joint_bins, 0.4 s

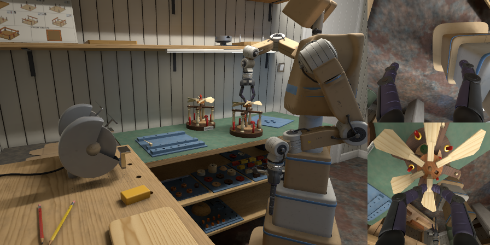R joints 126 50 -132 111 -68 19 -44, 350 -360 1009, -4 5 -100, -98 -18 3, 6, tips 0 -10 145, 0 12 145. L joints -34 -8 0 114 32 -78 54, 130 290 705, 0 0 -100, 0 -100 0, 126, tips 0 75 146, 0 -74 147. Torso joints 558. Base. Camera 103 1249 1263, 39 -89 -24, -92 -39 -1

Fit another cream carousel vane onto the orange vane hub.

120 130 135 127 125 123 127 0 128 128 128 128 128 128 128 127 129 127 127 129 127 255 128 128 128 128 128 128 129 128 128 128
